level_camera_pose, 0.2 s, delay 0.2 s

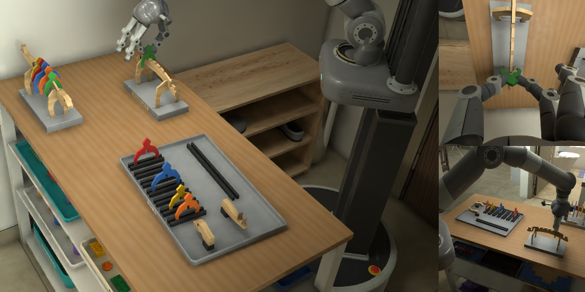R -152 949 1710, -6 100 -4, -81 -7 -58, 14, tips 0 -20 175, 30 95 176, 0 17 177, -30 94 177. Camera 1127, 6 62 78, 100 -9 0
R462737678494600496419493442014t500500500i500500500m500500500r500500500

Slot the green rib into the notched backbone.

R462740677494600496419493442000t500512496m500480492
